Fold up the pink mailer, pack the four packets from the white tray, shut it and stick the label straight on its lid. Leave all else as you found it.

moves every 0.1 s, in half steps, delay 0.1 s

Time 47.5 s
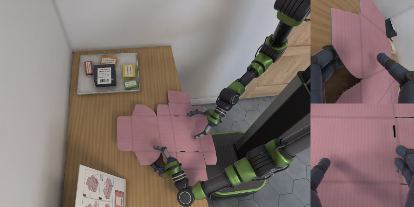C558 R563772386422561491482493598111t500436645i512563647m488563646e664712466 L512763342432535565521425563050t500534646i512467647m488466647e615709318

R438522494498500510500
R465532497
R485538501 L504494500502502501500i500501499
R496534500t500501501 L516478498506510507500
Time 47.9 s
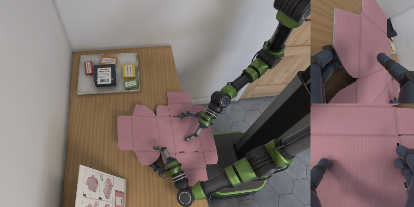C558 R553774384419558490482493598112t500435645i512563647m488563646e660715458 L512764342432535565521425563051t500534646i512466647m488466647e614709318

Rt500502501 L529458496510520512500i500503499
Rm500499501 L541440499505528510500i500504499
Rm500498501 L551432502495532507500i500505499
Rm500497501 L559430508484532502500m500502499
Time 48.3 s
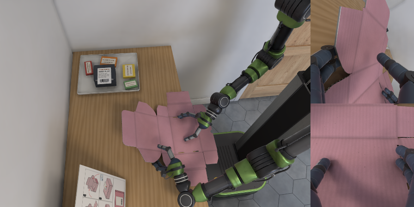C558 R552775384418556489482493598111t500436645i512563647m488565646e659715457 L517757342438529572531424557052t500534646i512465646m488465647e614709317

Rt500501501 L565434510477528500500
Rm500496501 L570442512468524499500i500503500m500504499
Rm500495502 L572452515461522496500i500500501m500505499
L573462517456518498500i500498501m500506499
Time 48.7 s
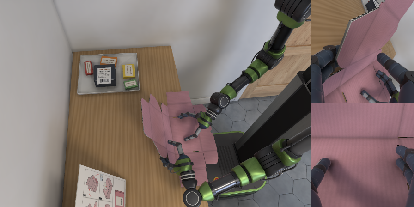C558 R552775384418556489482494598111t500436645i512563647m488565646e659715457 L528747344449539576540432562051t500534646i512469646m488463647e624713320

L572470519453514499500m500507499
Rm500494502 L570480518452510503500
L568490519452506507500m500507499
Rm500493502 L568498519454504514500m500507499
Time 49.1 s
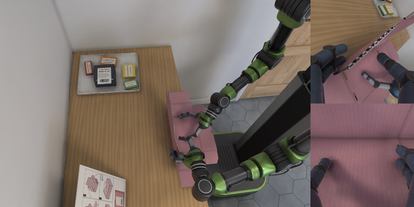C558 R552775384418556489482493598111t500436646i512563647m488565646e659715457 L539743346454558567546450574051t500534646i512467647m488465647e636717325

L570506518458502520500
L571514516463500529500m500506499
Rm500493502 L572520515468500533500
Rm500492502 L568524513478500530500
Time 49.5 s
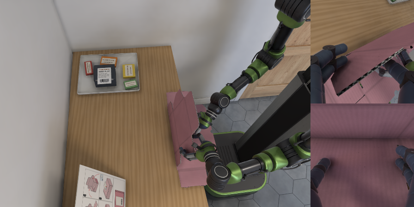C558 R552775384418556489482493598111t500435646i512563647m488565646e659715457 L550745349447566553551474582049t500534646i512467647m488468647e650719331

Rt500502501 L565526510485500522500
L559528508491500514500m500504499
Rm500491502 L547524507496500505500m500503499
L502506501506500490500
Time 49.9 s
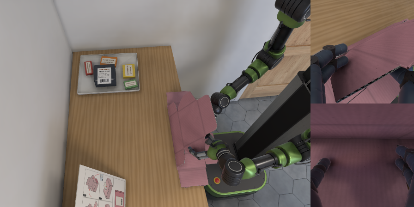C558 R552775384418556489482493598111t500435646i512563647m488565646e659715457 L561749350439563548553488584049t500534646i512467647m488469646e665718336

L452482492514500475500
Rt500503500 L411466485521500467500m500502500
Rm500491501 L394460481524500464500m500501500
Rm500490501 L400470477533500470500
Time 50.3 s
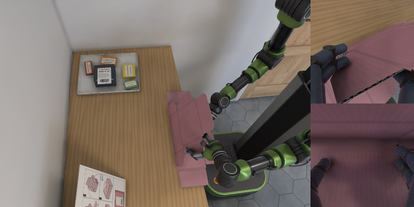C558 R552775384417555489482493598112t500435645i512563647m488564646e659715457 L555746349446566552551476583048t500534646i512467647m488470646e659718334

L412482473538500478500m500499501
L426494470545498483500m500498501
R501524503503502493500m500489502 L432500465547496488500m500498501
R497524501505500481500t500504502m500489503 L435510458547488494500m500498500
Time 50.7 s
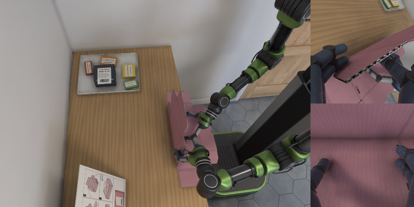C558 R552776384418556489482493598112t500435645i512563647m488564646e659715457 L541743346455560566546453575049t500534646i512467647m488469647e640718327

R493522502507500464500 L439518451543480499500m500498500
R489522500510500452500m500488503 L447524448538476502500
R487524501511502444500 L456524447531474503500
R486524503511502442500m500486503 L471518453520478503500
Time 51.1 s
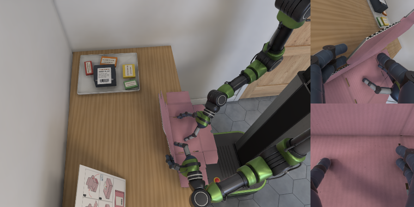C558 R551775384428569490481494598111t500436646i512563647m488566646e658716454 L532745339449544574539436566050t500534646i512467647m488467647e630715322

R484526502511502442500 L484510458510482502500
R484526502511502442500m500485504 L495506464504486500500
R484528502511500442500 L498504465503488499500
R484528502511500444500m500485504 L500504466502488501500
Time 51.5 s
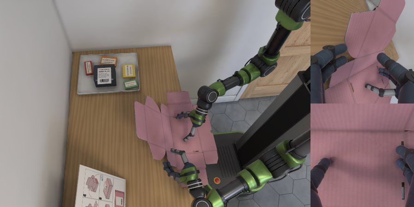C558 R550775383452588493479496598111t500436646i512563647m488565646e649718447 L530746332441538571534432565050t500534646i512467647m488467647e629715319

R484528502510500446500m500484504 L500504468500488500500
R486528503507500460500 L499504476
hold
Rt500504501m500484504 L498502495500498500500
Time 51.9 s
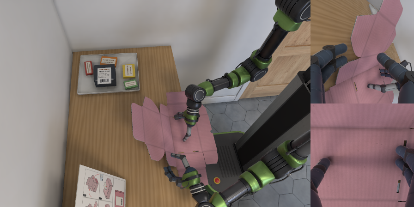C558 R549776383477597497479498598112t500435645i512563647m488564646e636719440 L530747327437538568530431566050t500534646i512467647m488467647e631715319

hold
R497528503m500484503
Rt500505501m500484503 L496500500
hold
Rt500506502m500483503
L494502500
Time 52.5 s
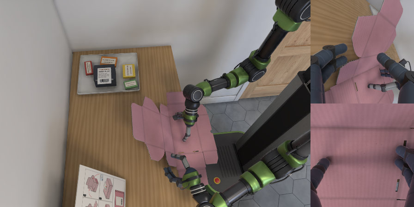C558 R549776383480598498479497598112t500434645i512563647m488564646e633718439 L530747327437538568530431566050t500534646i512467647m488467647e631715319

L491504501
Rt500507502 L491504501
hold
hold
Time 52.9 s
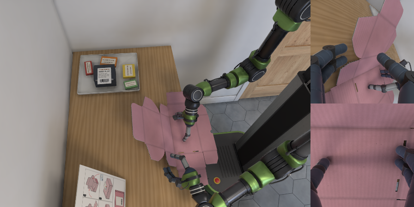C558 R549776384480598498479497598112t500434645i512563647m488564646e633718439 L529747327437538568530431566050t500534646i512467647m488467647e631715319

Rt500508502 L496502500
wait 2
Rt500509502m500482503 L520498531505498491500
L545496562511494483500
L572492596514492475500
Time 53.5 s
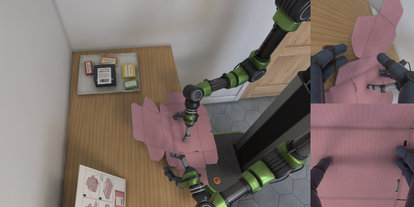C558 R549776383480598498478498598112t500435645i512563647m488564646e633718439 L530747329437538568528430566050t500534646i512467647m488467647e631715319

L588488617518490470500
Rm500481503 L600488630519490467500
Rt500509502 L607492635522490465500
L615500632524490466500
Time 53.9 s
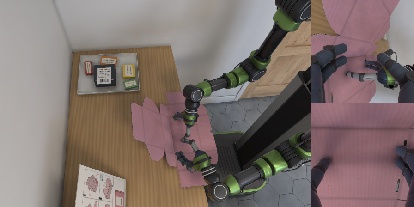C558 R549776383480598498478498598112t500435645i512563647m488564646e633718439 L545745347440543568512421560050t500534646i512467647m488467647e650719330

Rm500480503 L623508622524490466500
Rt500510503 L633518606524490466500
L644528589522492465500
L651540569521494467500
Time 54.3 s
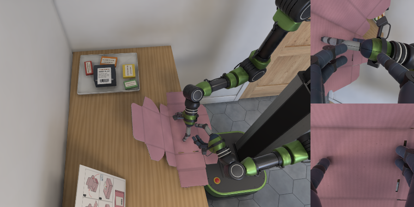C558 R549776383480598498478498598112t500435645i512563647m488564646e633718439 L565746366444545570494414551050t500534646i512467647m488467647e674716338

Rm500480504 L651556553520494469500
Rt500511503 L639580538519492473500
Rt500511502 L620602527516490474500
Rt500511502 L582618514514490480500
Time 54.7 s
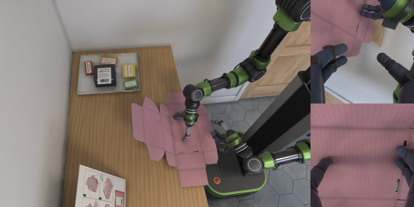C558 R549776383480598498478498598112t500435646i512563647m488564646e633718439 L589756374449546572477412541050t500534646i512467647m488467647e695708339

Rt500511502m500479503 L543624506512488485500
Rt500511502 L502618501508488490500
L474604496506486496500
Rm500478503 L455574494505482498500
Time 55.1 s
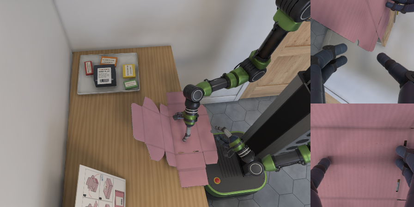C558 R549776383480598498479498598111t500435645i512563647m488564646e633718439 L596774375448545572468411533050t500534646i512467647m488467647e696708337

Rt500512502 L443542491508476497500
L440504490510468495500
L442474489512466492500
Rm500477503 L457446488510474485500
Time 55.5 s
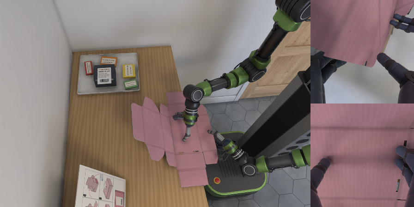C558 R549776383480598498479498598111t500436645i512563647m488564646e633718439 L588780374439543567463410524050t500534646i512467647m488467647e689712332

L473424487507486475500
L473414486507494466500
L462412481505498459500
Rt500512503 L442420478504496456500
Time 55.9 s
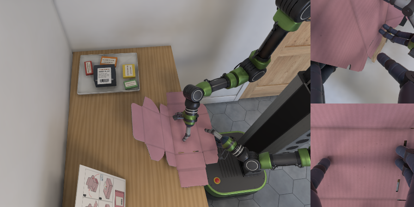C558 R548776383479598498479498598111t500436645i512563647m488564646e633718439 L583769372440548564450415517053t500534646i512464647m488464647e695709329

Rm500477503 L425432473505494455500i500505499m500504499
L412450473505494455500m500505499
L407468475503494458500i500511498m500505499
L412484479501494468500i500513498
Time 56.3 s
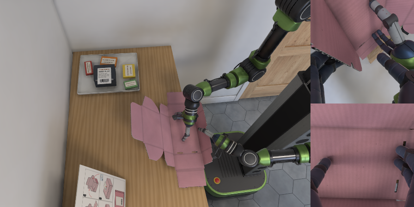C558 R548775383479598498480498598109t500437646i512563647m488562646e633718439 L573760369453560565430430514054t500534646i512458648m488466647e694709333

L423496483500496478500i500515497m500501500
Rt500510502 L446502490i500515497m500499500
L472504496i500515497
L515504501497500507500i500513498
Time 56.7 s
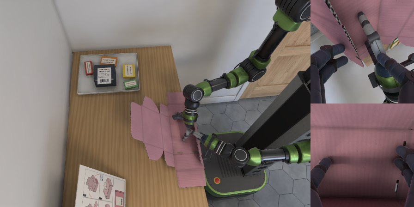C558 R548775383479598498480498598109t500437646i512563647m488562646e633718439 L563758367459565564422439512050t500534646i512465646m488468646e684714333

L549504506497502518500i500511499
Rm500479503 L576508508496504526500
L588512506497504531500i500503500
L592520501496504533500i500499501
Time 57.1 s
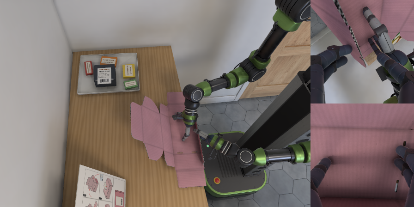C558 R548775383479598498480498598109t500437646i512563647m488562646e633718439 L571759368454562564428432513045t500534646i512476645m488467646e689712334

Rt500509502m500480504 L588524495497502531500i500497501
L562518494498500523500i500495502
L533510498i500493501
Li500494501
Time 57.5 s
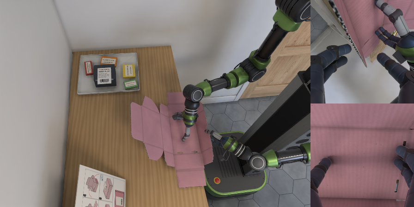C558 R548775383479598498480497598109t500437646i512563647m488562647e633718439 L583761367445555563439422515047t500534646i512473646m488467646e700706336

Li500495500
hold
Rt500508502m500481503
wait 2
L498502499
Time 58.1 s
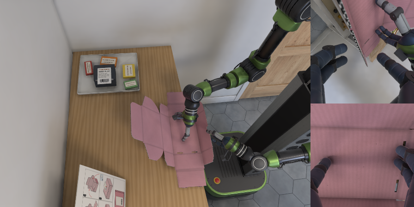C558 R548775383479598498480497598109t500437646i512563647m488562647e633718439 L584762367445554563440421515050t500534646i512467646m488467646e701705337

hold
Rt500507501m500482502
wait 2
R503528503 L510490502484508502500t500495499i500508500m500508500
R503526503 L519476501468516505500i500510500m500510500
R503524503t500507502m500483503 L516464498455522506500t500495500i500505500m500505500
R503522503 L504458491450526509500t500496500i500505500m500504500
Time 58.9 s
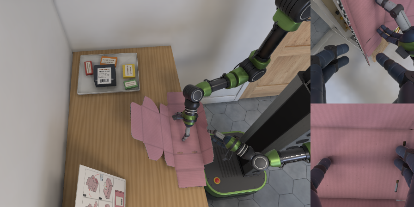C558 R548776383479598498480497598109t500436645i512563647m488562646e633718439 L586760367446558561442422523042t500531645i512472646m488472646e703704337

L479462481447526510500t500496500m500502500
R503520503 L455468472449526510500t500495500
R503518503 L430480460449528510500t500495499i500504499m500504499
Rm500484503 L409492446449528510500t500498500i500501500m500501500
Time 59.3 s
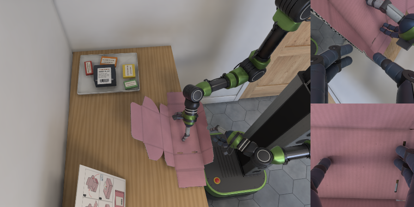C558 R548775383479598498480498598109t500436646i512563647m488562647e633718439 L585755365450571551451429551033t500526645i512476646m488476646e703704339

R503516503 L392510431446530512500t500496499i500504499m500504499
R503514503t500506502 L380524418446530513500t500500501i500499501m500499501
Rm500485503 L374536405447530514500t500501501
R503512503 L374544398449530515500
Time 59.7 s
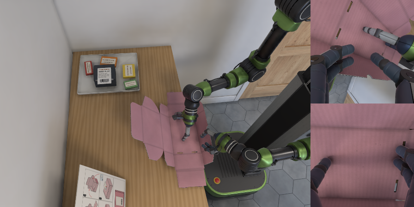C558 R548775383479598498479497598108t500437646i512563647m488561647e633718439 L569755355452580537466445576026t500522645i512479646m488479646e686713339

R504510501m500487503 L381548392452530514500t500501500i500499500
Rt500505501 L388550391455528513500
R504508501m500488502 L401546396459524512500
L412542404463522512500
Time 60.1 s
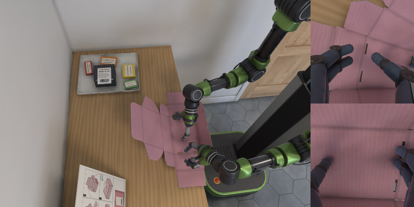C558 R548775384479598498479497598107t500438646i512563647m488560648e633718439 L550763338450583523484465592030t500524645i512477647m488477647e663718335

R504506501t500503500m500489501 L425536416469518509500
R504504501m500490501 L437530429473516509500
Rt500502500m500491501 L456528447481512505500
R504502501t500501500m500493501 L474528462485508505500
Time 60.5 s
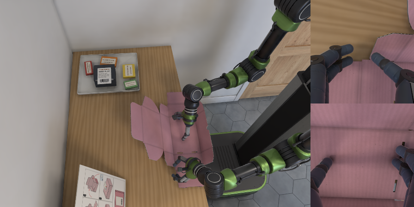C558 R548775384479598498478497598105t500439646i512563647m488559648e633718439 L536769324447584514496482598030t500524645i512477647m488477647e647718330

R504500501t500499500m500495501 L491530477
Rm500496501 L508532490
Rt500497500m500497501 L518524498
R504500500t500497499m500499500 L527514502
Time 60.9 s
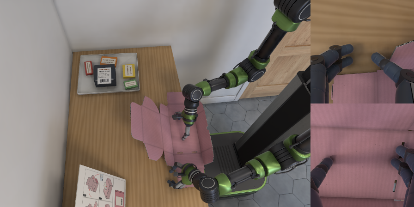C558 R548775384479598498478497598104t500439646i512563647m488557648e634718439 L533774319446583511500488599030t500524645i512477647m488477647e643718328

Rm500500499 L535512505
Rm500501499 L538510506m500497501
R502500501m500503500 L538510506m500496502
Rm500504500 L536508505m500495502
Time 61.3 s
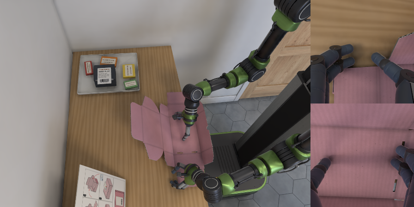C558 R548775384480598498478498598107t500436645i512563647m488557647e634718439 L537775319445583510501489599028t500524645i512477647m488480645e646718329

Rm500504500 L525496503m500494502
Rm500503499 L512484502m500493503
Rm500503499 L499472502m500493503
L493464502
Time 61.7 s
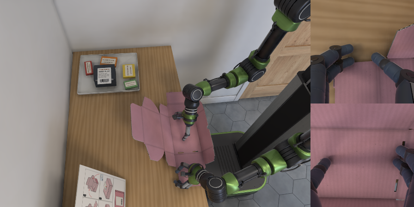C558 R548775384480598498478498598109t500436645i512563647m488561647e634719439 L541774319445583510500488599030t500524645i512477647m488478646e650719330

L493470502m500501499
L497482501m500503499
hold
hold
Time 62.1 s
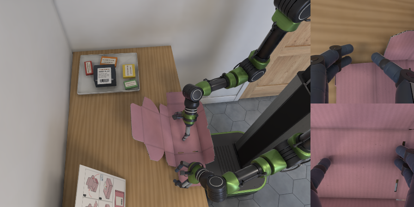C558 R548775384480598498478498598110t500436645i512563647m488563647e634718439 L540770319446583510500488599031t500524645i512477647m488475647e649719330

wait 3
L504498501
R502500501 L506496500
hold
hold
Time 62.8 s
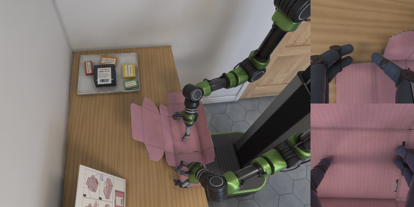C558 R548775384480598498478498598110t500436645i512563647m488563647e634718439 L540769319446583510500488599030t500524645i512477647m488477647e649719330

L504498501
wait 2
R501500503
R500508504500504500500
R499514508500506500500
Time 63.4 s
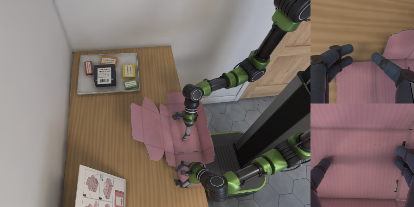C558 R548775384480598498478498598110t500436645i512563647m488563647e634718439 L540769319446583510500488599030t500524645i512477647m488477647e650719330

R499522508
R500530506
R502532507500502500500
hold
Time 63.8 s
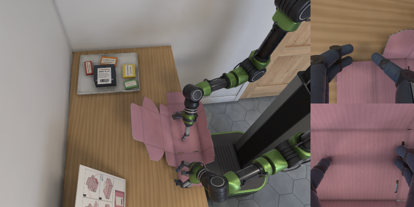C558 R547776384479598498480497598110t500435645i512563647m488563646e634718439 L541769319445583510500488599030t500524645i512477647m488477647e650718330

Rt500501501
Rm500501501
hold
hold
Rm500501502 L516496508514490486500t500508500i500492500m500492500
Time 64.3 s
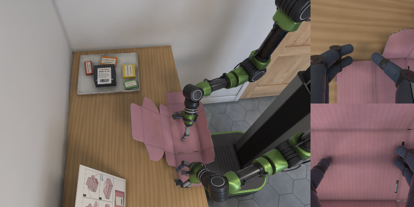C558 R547776384479598498480498598111t500435645i512563647m488562646e634718439 L541769319445583510500488599030t500524645i512477647m488477647e650719330

Rt500502502 L534492513528480472500t500517500i500483500m500483500
L549488519539470459500t500524500i500476500m500476500
Rm500502501 L554488521543468454500t500527500i500472500m500473499
Rm500502501 L555488523544466453500t500525500i500474500m500473499
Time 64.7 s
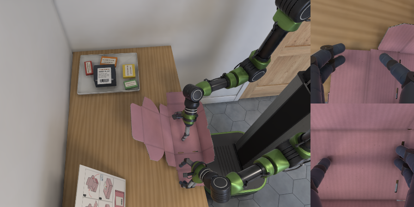C558 R548775384479598498480498598110t500436646i512563647m488562647e633718439 L547768321456588517487475596066t500542646i512460647m488459647e651719331

L553488523544466453500t500519499i500481499
L553488524544466453500
Rt500501500i500499500m500501500 L553488524544466453500t500505500
Rt500503501i500496501m500497501 L550490526544466453500i500498500m500498500
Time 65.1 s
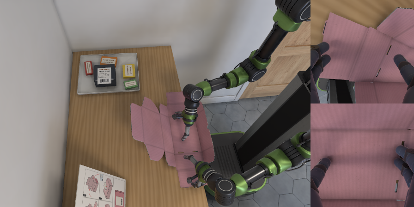C558 R548775384479598498480498598110t500436646i512563647m488562647e633718439 L556766325475591533461460583110t500564645i512437647m488437647e653719332

Rt500507501i500494501m500494501 L548494527546466453500
L545498528546466453500
Rt500506501i500498500m500496501 L543504527546466453500
Rt500505501i500501500m500497501 L538510530546466453500
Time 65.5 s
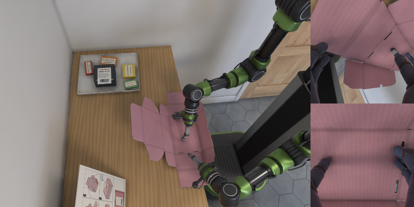C558 R547776384479598498480498598108t500436645i512558647m488563646e633718439 L565765329490585551436455563113t500566646i512436647m488436647e655719333

Rt500504501i500503500m500498501 L534518530548466454500
Rt500503501 L524524533547466456500
L518530532547466456500
Rt500502501i500502500m500499502 L510532536547468456500
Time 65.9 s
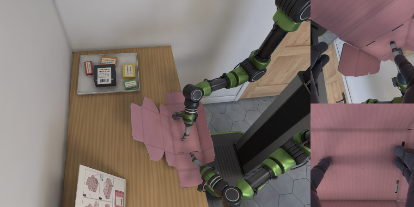C558 R547776384479598498480498598109t500435645i512560648m488563646e633718439 L570767335498571571416461538113t500565646i512436647m488436647e657719334

Ri500502499m500499501 L500530539546468458500
L474510529532472467500
Rt500502501m500500501 L447488516512478479500
L427470513496482488500
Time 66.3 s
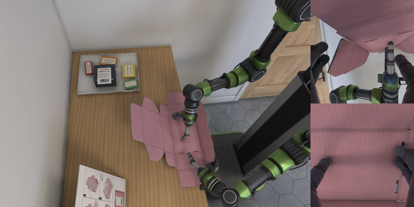C558 R547776384479598498480498598110t500435645i512562647m488562645e633718439 L570770340499554584405474515112t500565646i512436647m488436647e656719334

L420464519486482492500
L426466538483484494500
L435472557483484494500
L456486569488488493500m500504501
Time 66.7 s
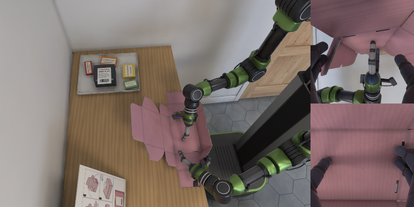C558 R547776384479598498480498598110t500435645i512562647m488563646e634718439 L558765343495559581402480508114t500565646i512436647m488433646e654719332

Rt500501500 L475500565492490493500
L487504527497498492500m500505501
L491504479497504492500m500505501
R502530505 L489500438499508491500
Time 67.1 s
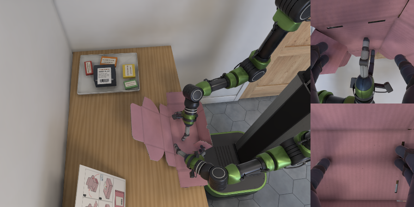C558 R547776384479598498480498598110t500435645i512562647m488562646e633718439 L554764351495563578401484506112t500565646i512436647m488436646e656719333

L488498414499512491500
L485496404498514489500
L480498400497516486500m500499500
L473502402496518483500m500498500
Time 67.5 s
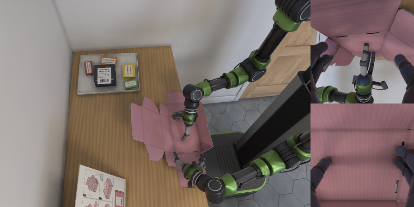C558 R547776384479598498480497598110t500435644i512562647m488562646e633718439 L552764338502563577401489512111t500565646i512436647m488438647e647718329

L468508404495520479500
L467522419492522476500
L467536440490522477500
L474544479488520480500
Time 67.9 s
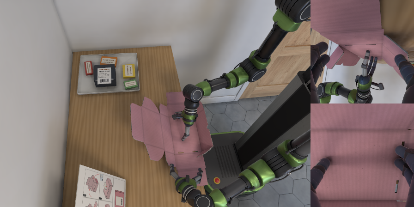C558 R547776384479598498480497598110t500435644i512562647m488563646e633718439 L548766324518564575403501523112t500565646i512436647m488436647e632715320

L482540514490516488500
L501522543493510495500
L521502557498502506500
L544488560501496513500
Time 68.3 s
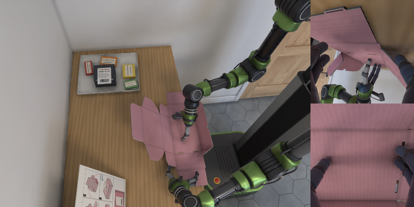C558 R547776384479598498480498598110t500435644i512562647m488563646e634718439 L546772325528566570405508530112t500565646i512436647m488436647e622712317

L559480559505490519500
L560486568507480522500
L552496578509472523500t500499500
L535504588508468518500
